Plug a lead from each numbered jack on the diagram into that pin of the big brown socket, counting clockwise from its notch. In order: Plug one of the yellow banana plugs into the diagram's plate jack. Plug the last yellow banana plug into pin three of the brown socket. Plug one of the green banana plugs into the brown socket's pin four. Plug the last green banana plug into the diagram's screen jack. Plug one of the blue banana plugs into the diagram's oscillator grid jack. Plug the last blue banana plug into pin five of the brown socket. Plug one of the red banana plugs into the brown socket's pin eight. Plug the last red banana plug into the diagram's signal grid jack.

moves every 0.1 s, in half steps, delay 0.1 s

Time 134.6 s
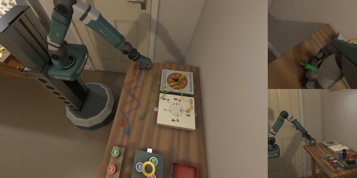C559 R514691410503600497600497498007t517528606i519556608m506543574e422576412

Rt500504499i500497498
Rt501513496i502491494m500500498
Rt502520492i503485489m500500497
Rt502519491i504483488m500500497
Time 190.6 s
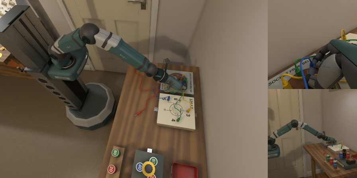C559 R569676365571561535545500411000t517536606i519555610m507545563e444603394

hold
hold
R499506498502502499500t503524484i506475479
R504508500504502495500i506475478
R505510502
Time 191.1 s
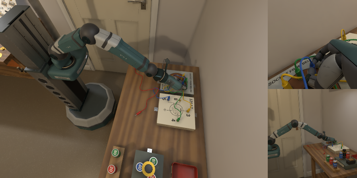C559 R569677365572560535544500410000t518535606i519555610m507545563e444603394

R503512501t504525483
R498514501i506475479
R496516500
R496518500
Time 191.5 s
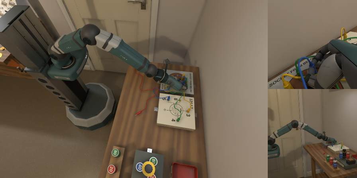C559 R570677366573558536544500410000t518536605i519555609m507545563e445605394

R495518498
R495518496
R498520496
R501524497501500502500
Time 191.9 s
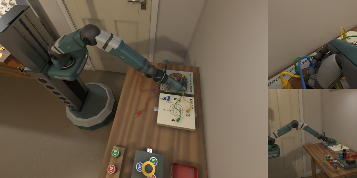C559 R570678365573558535544500410000t518536605i519555609m507545563e445605394

R502526499
R502526504
hold
R498524505
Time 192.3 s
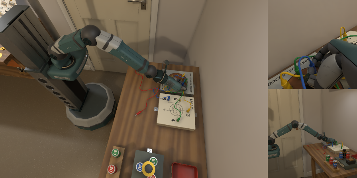C559 R570678365574558535544499410000t519536605i519555609m507545563e446606394

R496524505
R495524503
R496524500
hold
R498524501
hold
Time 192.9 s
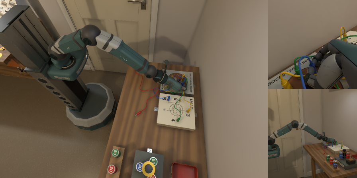C559 R570678365573558535544499410000t519536605i519555609m507545563e445605394

hold
R500514500t502521489i505478484m500500501
R500506500t499505501i501495497m500499505
R495500498t498484509i497519505m500499509
R492494498t498477509i496528506m499501508
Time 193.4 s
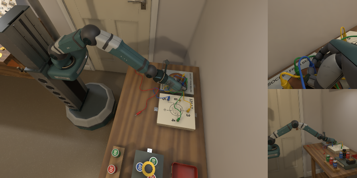C559 R569678365573559535544500410003t518533608i519558610m507544567e445604394

R490486494500502500500t497476506i496531504m499500508
R483474493t496482501i497524501m499500506
R474458494494498506500t498493500i499516499
R462442497488494511500i499512499m501500500
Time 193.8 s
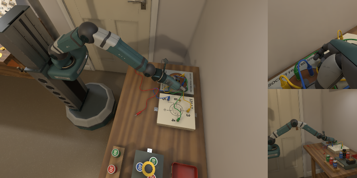C559 R567674365573559535544500410040t515509614i515585615m506544576e443601394

R446430506482488517500
R433426515476484519500i498507499m500500498
R423436530475480520500t500500499i499499500
R421454543475478520500i500491501
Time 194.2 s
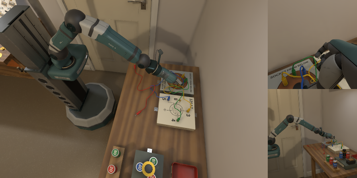C559 R554661367562572531552492415044t515510614i514594614m506544575e433588396

R420474550476476522500t500501500i501491501
R420488554477474521500i501493500
R422500558478474519500
R426510558478474519500
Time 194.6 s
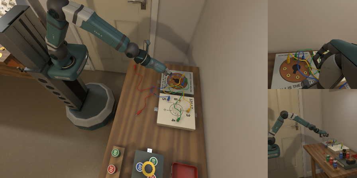C559 R534657378543586526570486430039t515510614i515584615m506544574e416573403

R429518558478472519500
R432522559478470519500
R434526558480470518500
R435530557482470517500
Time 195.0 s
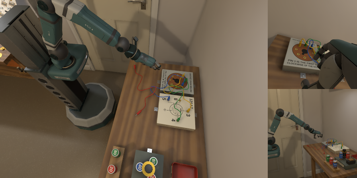C559 R521660388529594519583485446038t515510614i515583615m506544574e409569407

R439534555481470515500
R442536554481470515500
R444540553482470514500
R443544551482468514500
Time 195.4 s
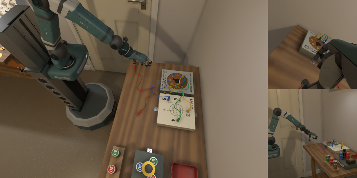C559 R507668399516598510594488467038t515510614i515583615m506544574e402566410

R447546549482468514500
R450546547484470513500
R461542537487474509500
R473534526490480507500
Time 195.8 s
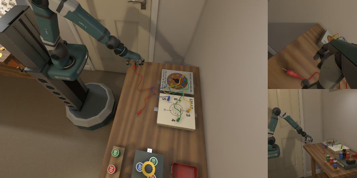C559 R495678408506600500599494491038t515510614i515583615m506544574e400566413

R487520514496490505500
hold
R499500503
R500498500500500500500
R500500500t501503496i501495493
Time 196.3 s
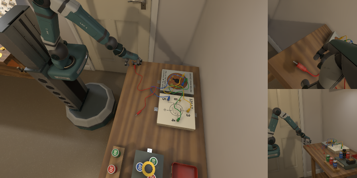C559 R492682410503600496600497497038t515510614i515583615m506544574e401566413

R504506503t501505493
R507512505500498500500i501495495
R509516504t501504496i501496498
R508516502t501505498i501496499
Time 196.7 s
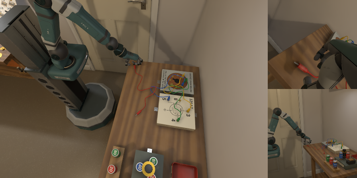C559 R493683411503600496600497498031t516515608i516578608m506544574e403566413

R505514502i500495500
R503514501t500505499i500495500
R500514500t500504500i500495500
R500512500i500495500
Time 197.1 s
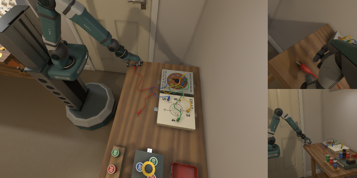C559 R494686411503600496600497498022t516521606i517572608m506544574e406568413

R500512500i501495500
R500512500t501501500i501495500
R500512500t501503500i501495500
R500512500t500504500i500495500
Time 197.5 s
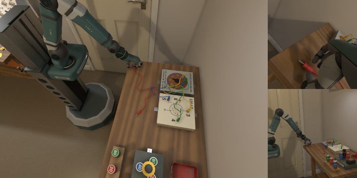C559 R494689411503600496600497498017t517523606i518566608m506544574e408569413

R500512500t500504500i500495500
R500510500t500504500i500495500
Rt501504500i501495500
Rt500499500i500495500
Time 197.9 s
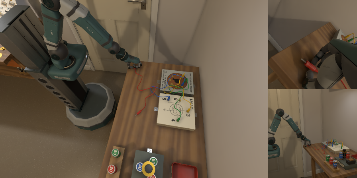C559 R495691411503600496600497498009t517528606i518560608m506544574e410570413

Ri500495500
R500500500i501495500
Ri501495500
Rt500501500i500499500
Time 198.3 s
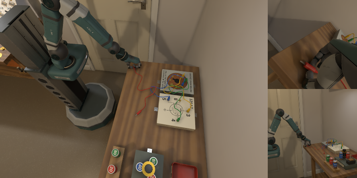C559 R494691411503600496600497498007t517527606i519555608m506544574e410570413

Rt501509497i501493496m500500499
Rt502517493i503487491m500500497
Rt503521490i504483487
Rt502518491i504483487m500500497
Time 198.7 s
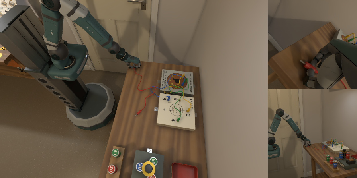C559 R494691411503600496600497498001t518533605i519553607m506544572e410570413

R499498498t502518490i505480485m500500497
R499488498m500500497
R502474499i505480485m500500497
R509456495496496497500
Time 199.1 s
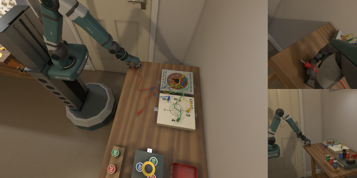C559 R494690411503600496600497498000t518534606i519553608m506544568e409569413

R518442491490490494500m500500497
R534432479484484491500
R550428471477482487500m500500497
R561430465475480486500
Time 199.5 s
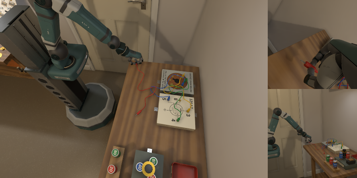C559 R500677408509599488599492507000t518535606i519554608m506544565e403567413

R566434462475480486500
R567440460473482487500m500501499
R569444459472482486500
R572450457472482486500
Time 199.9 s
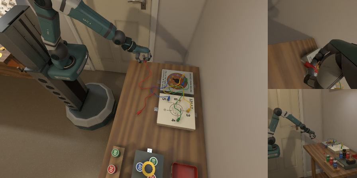C559 R515663399521593471596486524000t518535606i519554608m506544563e403567412

R575456453470484487500
R577464452470484487500
R579472453468484487500
R581488452468486487500
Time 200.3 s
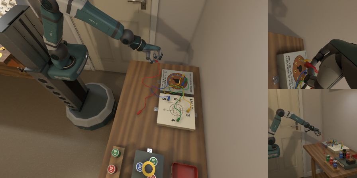C559 R531653389534583455591484539000t518535606i519554608m506545563e410570410

R580506450468488487500
R573530454468488487500
R563550462468488490500
R548568472469488489500t501516490i505479483
